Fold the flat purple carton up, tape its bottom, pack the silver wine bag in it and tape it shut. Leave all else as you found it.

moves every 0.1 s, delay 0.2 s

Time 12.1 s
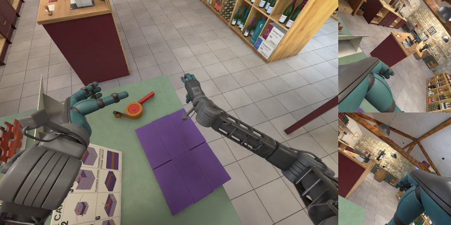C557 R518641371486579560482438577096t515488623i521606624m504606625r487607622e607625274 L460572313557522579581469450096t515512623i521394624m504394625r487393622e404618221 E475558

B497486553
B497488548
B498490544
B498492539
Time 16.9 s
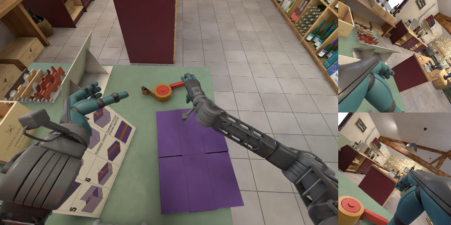C557 R518641371485579560482438576096t515488623i521606624m504606625r487607622e607625274 L460572313557522579581469450096t515512623i521394624m504394625r487393622e405618221 E475558

R499503507499499500500t500512501i500488501m500488500r500488500
R498506514t500511501i500487501m500488500r500488500
R496512527498497499500t500513500i500488500m500488500r500488500
R494518537496495498500t500504500i500499500m500499500r500494500
R493520545496495499500t500517501i500492501m500495500r500494500
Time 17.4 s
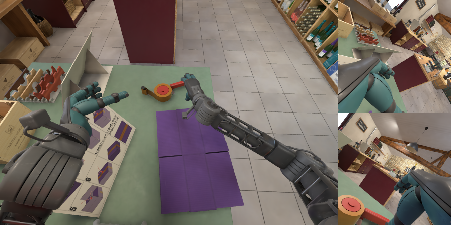C557 R518643375485579559480439577080t515499624i521593626m504595625r488595622e605625277 L460572313557522579581469450096t515512623i521394624m504394625r487393622e405618221 E475558

R492521548496495499500t500505500i500496500m500495500r500496500
R492523549496495499500i500497500m500495500
R492523550496495499500i500499499m500496500r500498500
R492522547497496499500t500511499i500495500m500496500
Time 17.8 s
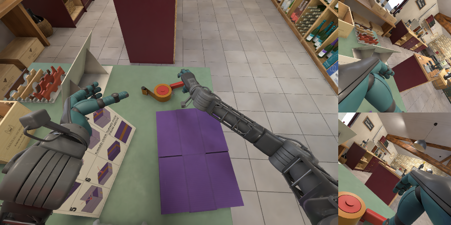C557 R515651392483583553474444579063t515511625i521587626m504590625r488588622e597623285 L460572313557522579581469451096t515512623i521394624m504394625r487393622e405618221 E475558

R493520543497497499500t500499500i500499500m500498500
R495516533498497500500
R497510523499498500500m500501500
R499505511
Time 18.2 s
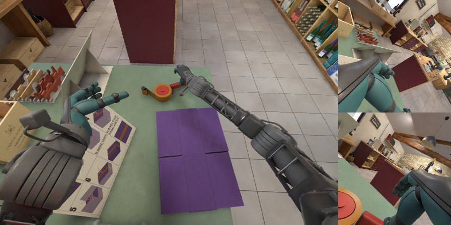C557 R511662413481586547467450580057t515513624i521584626m504585625r488587622e578614299 L460572313557522579581469451096t515512623i521394624m504394625r487393622e405618221 E475558

hold
R500501500
hold
hold
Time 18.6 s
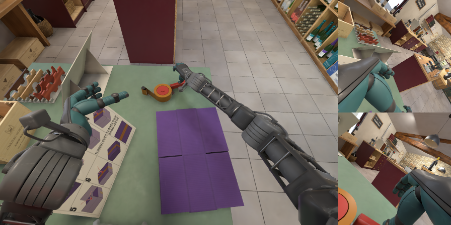C557 R510663417480587546466450580063t515508624i521586626m504586625r488587622e575612301 L460572313557522579581469450096t515512623i521394624m504394625r487393622e405618221 E475558

R500504500t500505500i500497500m500495500r500495500
R500509500t500512500i500489500m500488500r500488500
R500515499t500512500m500488500r500488500
R499519500t500510500i500489500m500495500r500494500
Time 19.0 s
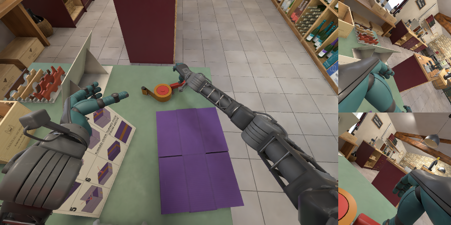C557 R510664417480587546466450580062t515508624i521585626m504585625r488586622e574612301 L460572313557522579581469450096t515512623i521394624m504394625r487393622e405618221 E475558

R499524500t500503500m500496500r500495500
R499524500t500502500m500497500r500497500
R501526496500500499500t500502500i500495499m500496500
R501528492t501494502i500500499m500499500
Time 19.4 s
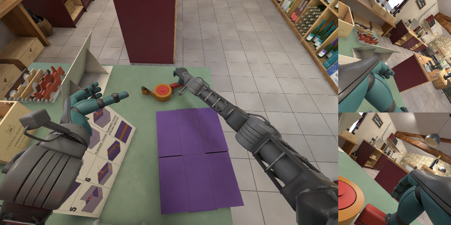C557 R510672417480586546466450580032t515526623i521572626m504574625r488574622e567613301 L460572313557522579581469450096t515512623i521394624m504394625r487393622e405618221 E475558

R500530495t501486504i500501500
R499528499t501475507
Rt501465509
Rt501457510
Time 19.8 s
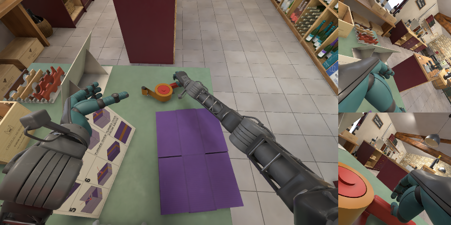C557 R510677417479586547466449579010t515546617i521571625m504572625r488572622e563613300 L460572313557522579581469450096t515512623i521394624m504394625r487393622e404618221 E475558

Rt502450509
Rt502444508
R503522489t501467511i500494500m500495500r500495500
Rt500479509
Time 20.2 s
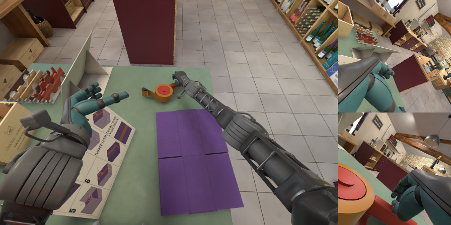C557 R509677419479586547466448578009t515548616i521572626m504572625r488572622e557610301 L460572314557522579581470450096t515512623i521394624m504394625r487393622e404618220 E475558

Rt499484507i500494500m500495500r500495500
Rt499482508i500494500m500495500r500495500
Rt499479510i500494500m500495500r500495500
Ri500494500m500495500r500495500
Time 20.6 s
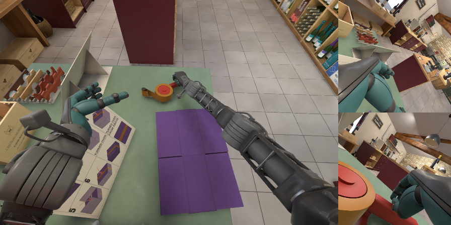C557 R509678418479586547466449579000t516556613i521566626m504567625r488567622e556610301 L460572313557522579581469450096t515512623i521394624m504394625r487393622e404618221 E475558

Rt499479511i500493499m500499499r500495500
Ri500491499m500500499r500495500
Rt499480511i500491499r500495500
Rt499481511i499490499r500499499
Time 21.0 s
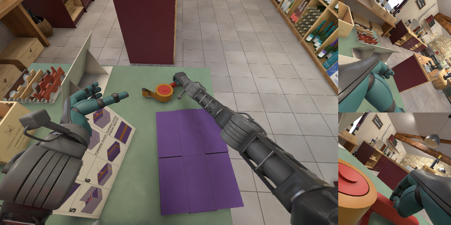C557 R509679418479586547466448579000t516558614i521563627m504564626r488561622e556610301 L460572313557522579581469450096t515512623i521394624m504394625r487393622e404618221 E475558

Rt499482510i499488498r500500499
Rt499483509
Rt500483509
hold
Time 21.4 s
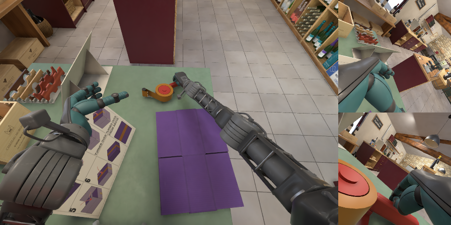C557 R509679418479585547466448578000t515559616i522563628m504565625r487561622e556610301 L460572313557522579581469450096t515512623i521394624m504394625r487393622e405618221 E475558

Ri499488497
Rt501492503i498478493m500495498r500497499
Rt501491504i498479494m500495499r500498499
Rt501486506i497483495m500497499
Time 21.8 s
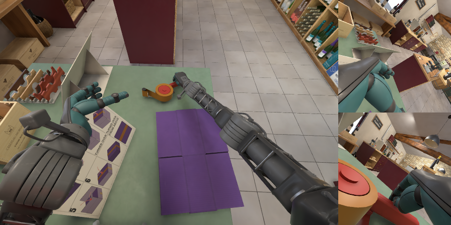C557 R509679419479585548466448578000t515560616i523563628m504565625r487562622e555610301 L460572313557522579581469450096t515512623i521394624m504394625r487393622e405618221 E475558

Rt501487507
Rt501488506i497485495m500497499
Rt502490506i498484495
R505516491i498483495
R507516488t502492506i498483495m501496499
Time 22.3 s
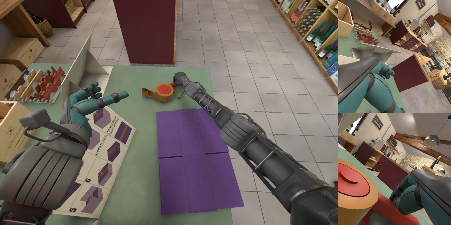C557 R509679418479585548466448578000t514559615i522560628m504564625r487561621e555610301 L460572313557522579581470450096t515512623i521394624m504394625r487393622e405618221 E475558

R513514485498502498500t502492505i498482494
R521514486498503498500t502493504i498480493
R528516490497504498500t502494503m500495498
R534517491497506498500t502495503i496479493m500495498r500499500
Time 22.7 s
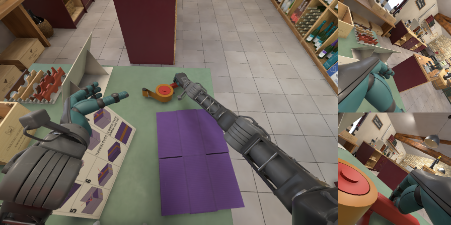C557 R510679417479585548466448579000t514560616i523561628m504564625r487560621e562615299 L460572314557522579581470450096t515512623i521394624m504394625r487393622e405618220 E475558

R541517489498507498500t501496503m500495498
R548518485498507498500t501497502i496478492
R549518484497508498500t502498502r500499500
R550517485497508498500t502499501i497476491m501495498r500499500
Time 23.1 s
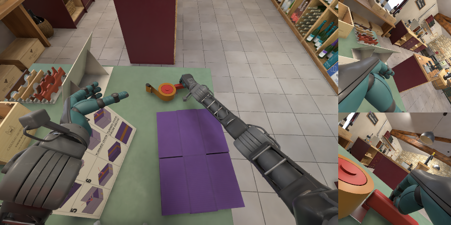C557 R521679415482586549472448581000t515560615i523561628m504562625r487559621e572622294 L460572314557522579581470450096t515512623i521394624m504394625r487393622e405618220 E475558

R548517484497508498500r500498500
R544511486499508499500t502500500
R544509488499508499500t502501499r500498500
R536508489499506499500t502503499i495487494m500496498r501498499
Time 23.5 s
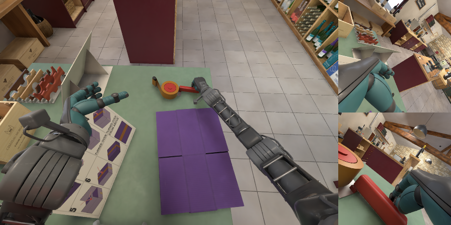C557 R542682410489587548481450585000t515561615i525550625m504560624r487558621e584629284 L460572313557522579581469450096t515512623i521394624m504394625r487393622e405618221 E475558

R519506493t502504498i495487494r501498499
R504499500t502506497r500498499
Rt503507496m501496498r500499500
Rt502503499i495493497m501498499r500500501
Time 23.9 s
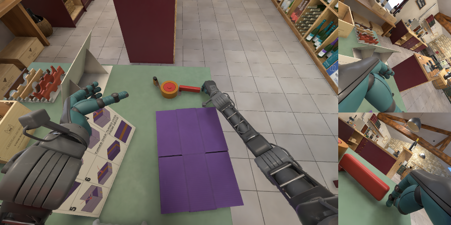C557 R554685406494587548487451586000t515559616i525545623m504559624r488556620e588630280 L460572313557522579581469450096t515512623i521394624m504394625r487393622e404618221 E475558

Rt501495503i496498498m501500500r500501501
R503498500t500487507i497501499m500502501r500502501 L500500500
R512492501501502501500t500484508i500501499m500503501
R523489500502505501500t500484508
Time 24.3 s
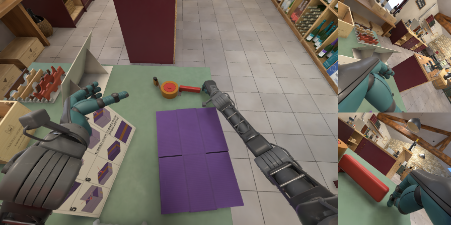C557 R554685407494587548487451586000t514559616i522547624m504559624r488555621e588630280 L460572313557522579581469450096t515512623i521394624m504394625r487393622e405618221 E475558

R533494496501506501500t499485507i501502500
R538499492500507500500
R539501492500507500500i501501501
R534502493500506500500t498485505
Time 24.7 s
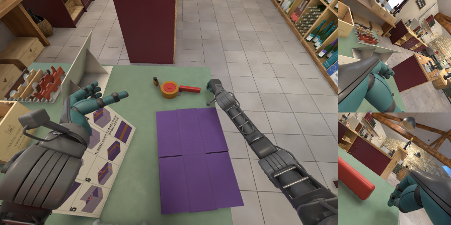C557 R563681406495587550493450586000t514558618i523548623m503560624r488557621e593631277 L460572313557522579581469450096t515512623i521394624m504394625r487393622e405618221 E475558

R528502494500505499500i501501501
R522501495500504499500i501501501
R516501496500503500500
R510501498500502500500t501498500i501500500m500499500
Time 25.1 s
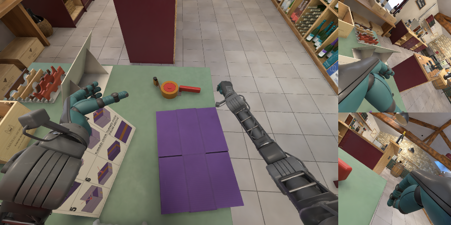C557 R579682403501587550501450587000t511548622i524548624m504562625r488557621e598632271 L460572313557522579581469450096t515512623i521394624m504394625r487393622e405618221 E475558

Rt502515493i499491496m500495498r500498499
R501500500t504529483i498483491m501491496r500496499
Rt505532480i497483490m501490495r500496498
Rt500486506i502509504m500501502r500501501
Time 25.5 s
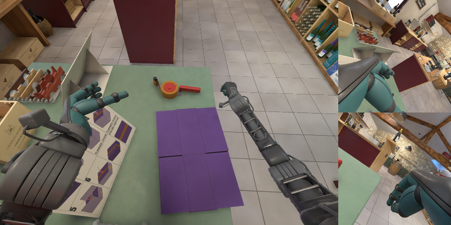C557 R583682402502587550503450587000t512551620i525545623m504560624r488556621e599633271 L460572313557522579581469450096t515512623i521394624m504394625r487393622e405618221 E475558

Rt501473507i504521504m500504501r500511501
Rt499464506i505533504m500515501r500520502
Rt501470504i505528503m500516500
Rt502481500i502519500m500513500r500512500
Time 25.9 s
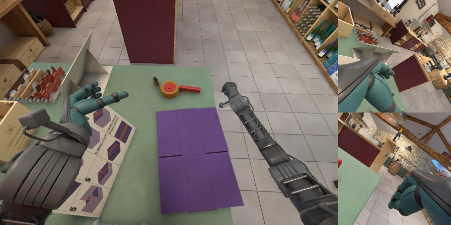C557 R583682402502587550503450587000t510549621i521547623m504562626r488556621e599632271 L460572313557522579581469450096t515512623i521394624m504394625r487393622e405618221 E475558

Ri500508500r500508500
Rt503495500i498504500
Rt502498500
Ri498500500
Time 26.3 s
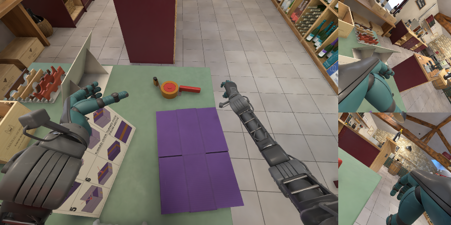C557 R583682402502587550503450587046t511517624i525577625m504578626r488575622e599633271 L460572313557522579581469450096t515512623i521394624m504394625r487393622e405618221 E475558

hold
Rt501500500
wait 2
R499492498t501492500i499508500m500508500r500509500
R499482496t501480500i499520500m500520500r500518500
R500471494t501474499i499523500m500526500r500523500
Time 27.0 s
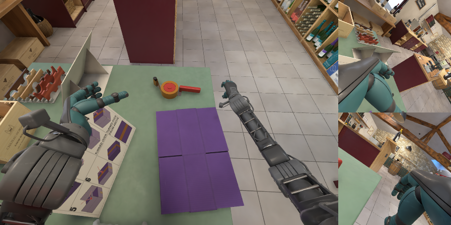C557 R583682402502587550503450587048t514515625i522578625m504578626r488578622e599633271 L460572313557522579581469450096t515512623i521394624m504394625r487393622e405618221 E475558

R499464492m500520499r500517500
R499468493i500509499r500510499e521489496
R499478495t500497499i500504498r500507499e516491499
R499489498m500501500e508495500
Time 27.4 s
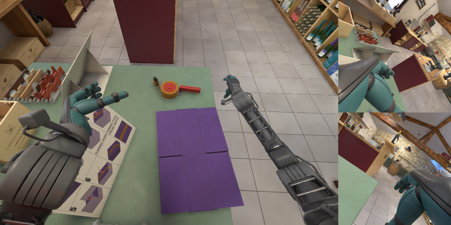C557 R583669399502586550503450586096t515490623i521602625m504604625r488602622e607629268 L460572313557522579581469450096t515512623i521394624m504394625r487393622e405618221 E475558

R499497499r500503500e502499500
hold
hold
hold
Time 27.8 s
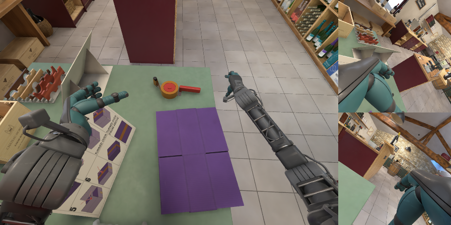C557 R583665399502587550503450586096t515488623i521601626m504606625r488607621e609628268 L460572313557522579581469450096t515512623i521394624m504394625r487393622e405618221 E475558

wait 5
R494500501t500512502i500496500m500492500r500493500
R485500503499500500500t500517502i500491500m500488500r500488500
R473501505499501500500t500516501m500488500r500488500
R463501507498503501500t500511500m500488500r500488500
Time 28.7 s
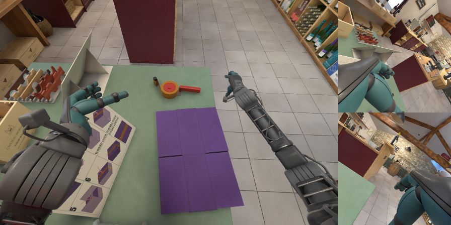C557 R582665399502587550503450586096t515490623i521600626m504605625r488606622e609628268 L460572313557522579581469450096t515512623i521394624m504394625r487393622e405618221 E475558

R455502508498503501500t500503500i500494499m500495500r500495500
R452502509498503500500t500502500i500497500m500495500r500495500
R451502509498503500500i500496500m500496500r500496500
R451502509499503500500t500502500i500501500m500499500
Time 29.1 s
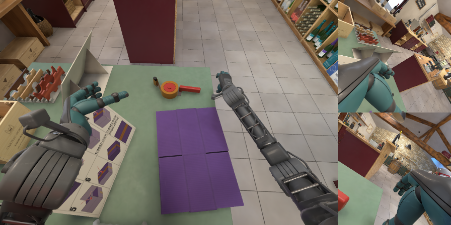C557 R567665401503588548506452588069t515507625i521591626m504590625r488591622e597632272 L460572313557522579581469450096t515512623i521394624m504394625r487393622e405618221 E475558

R451502509499503500500t500512500i500495500m500497500
R451502509498503500500t500503500i500499500m500499500
R454502509498503500500t501512499i500493500m500495500
R459502508499503501500t500494500i500500499m500499500
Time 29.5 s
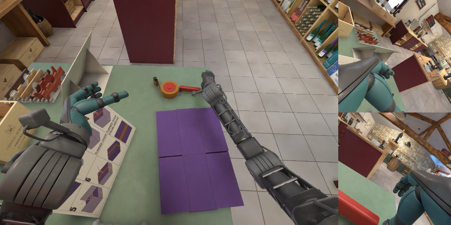C557 R543666406505589545510454588059t515512625i521586626m504587625r488587622e574633280 L460572313557522579581469451096t515512623i521394624m504394625r487393622e405618221 E475558

R470502505499502500500i500501500
R481501503499501500500m500502500
R491500502i500501500
hold
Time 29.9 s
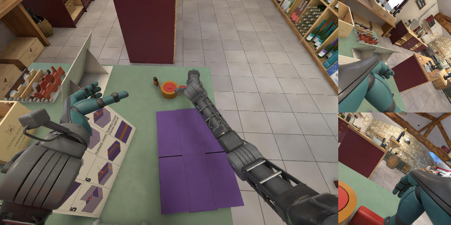C557 R527667408506590543513456589060t515510625i521586625m504585625r488587622e562630285 L460572313557522579581469450096t515512623i521394624m504394625r487393622e405618221 E475558

hold
hold
R500504500t500510500i500495500m500490500r500489500
R501508500
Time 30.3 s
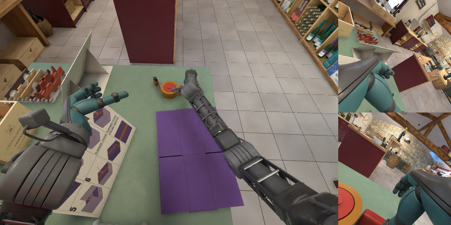C557 R525667409506590543513457589063t515508625i521586625m504586625r488587622e561630285 L460572313557522579581469450096t515512623i521394624m504394625r487393622e405618221 E475558

R501514500500499500500i500495500m500495500r500495500
R501519500i500495500m500497500r500497500
R500522500i500495500
R500524500500499500500t500502499i500498500r500495500
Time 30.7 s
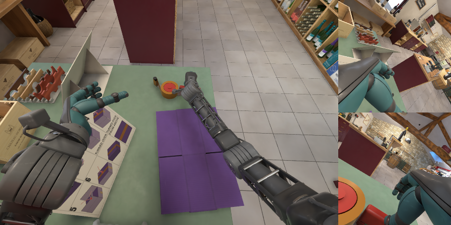C557 R526671409506590543513456589047t515517625i521580625m504578625r488578622e561630285 L460572313557522579581469450096t515512623i521394624m504394625r487393622e405618221 E475558

R501523500t501508499i500496500m500496500r500499500
R501520500t500499500i500499500m500499500
R501515501
R500510501501499500500m500502500
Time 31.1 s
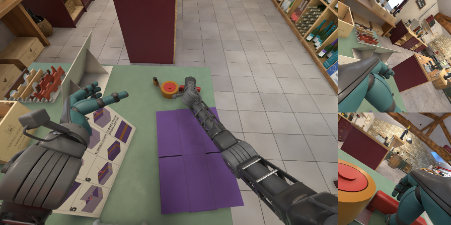C557 R526682409505590543512457589038t515522624i521575625m504574625r488575622e559629286 L460572313557522579581469450096t515512623i521394624m504394625r487393622e405618221 E475558

R501509499t500496500m500501500
Rt501496501
Rt501494501
hold
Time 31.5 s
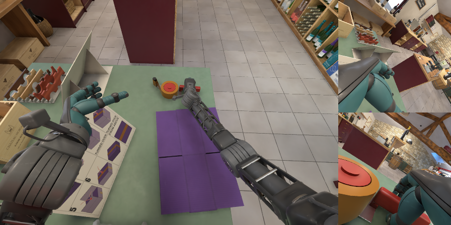C557 R525683409504590544511456589039t514522623i521576625m504576625r488576622e559629286 L460572313557522579581469450096t515512623i521394624m504394625r487393622e405618221 E475558

Rt501495501i500495500m500495500r500495500
Rt501497501
Ri500495500m500495500r500495500
Ri500495500m500495500r500495500
Ri500495500m500495500r500495500
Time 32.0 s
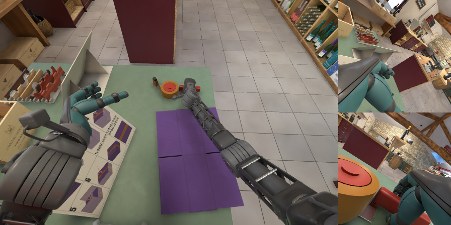C557 R525683409504590544511456589035t514522624i521572625m504571625r488572622e559629286 L460572313557522579581469450096t515512623i521394624m504394625r487393622e405618221 E475558

Ri500495500m500495500r500495500
Ri500495500m500495500r500495500
Ri500495500m500495500r500495500
Ri500495500m500495500r500495500
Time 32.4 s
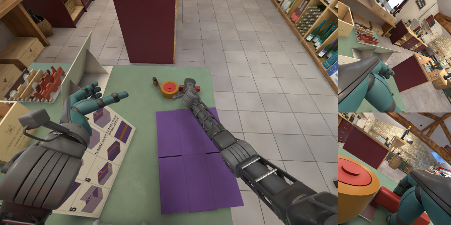C557 R525683409504590544511456589028t514523623i521566625m504566625r488566622e559629286 L460572313557522579581469450096t515512623i521394624m504394625r487393622e405618221 E475558

Ri500495500m500495500r500495500
Ri500495500m500495500r500499500
Ri500495500m500494500
Rt501507500i500496499m500498499r500498499
Rt503524494i500488495m500495497r500496498
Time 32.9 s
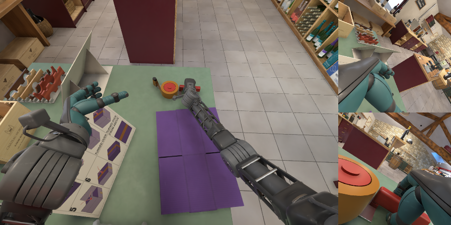C557 R525683409504590544511456589022t514522624i521559626m504558626r488562622e559629286 L460572313557522579581469450096t515512623i521394624m504394625r487393622e405618221 E475558

Rt505538486i499480490m501491494r500494498
Rt505539483i499478489m501489493
Rt505539484i499477490m501487494
Ri500477490r501494498
hold
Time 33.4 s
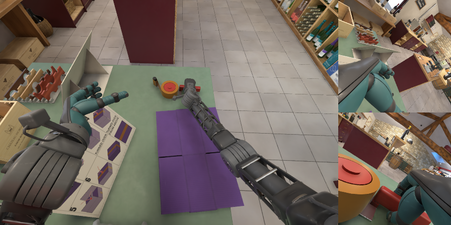C557 R525683409504590543511456589018t514526623i519558625m504559625r487560621e559629286 L460572313557522579581469450096t515512623i521394624m504394625r487393622e405618221 E475558

Ri500476489
hold
hold
R505506498
R510506497
